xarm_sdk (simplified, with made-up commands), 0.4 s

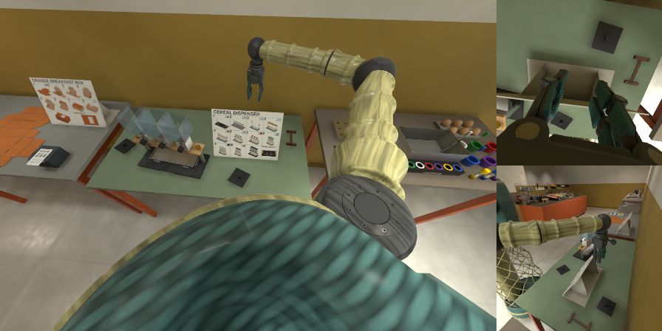R 781 -545 1065, 1 1 -100, -75 -67 -1, 46. Base. Head -34 57. Camera 108 -41 1638, 45 -30 -84, -56 -83 0
arm.set_servo_cartesian([781.2, -544.7, 1065.4, -179.4, 0.3, -48.2])
arm.set_gripper_position(347)
base.move(0.0, 0.0, 0.0)
head.move(-34.3, 57.2)

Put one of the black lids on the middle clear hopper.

arm.set_servo_cartesian([788.1, -652.0, 1025.7, -179.5, -0.4, -47.4])
head.move(-34.2, 57.2)
